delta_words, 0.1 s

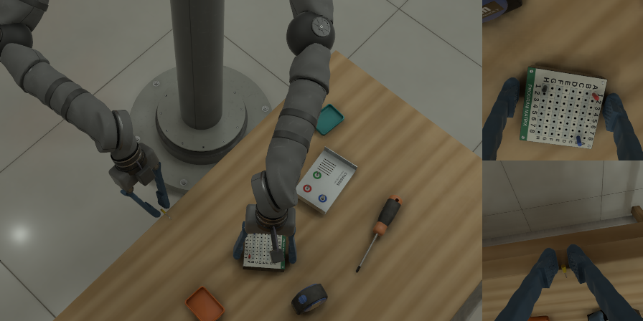R -138 1455 574, 31 90 -29, 68 0 74, 13. L 102 1439 462, -1 98 -18, -100 0 7, 106. Camera 1460, 3 90 43, 100 -3 0

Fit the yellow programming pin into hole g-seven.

R right 0 close 13 L right 0 close 40
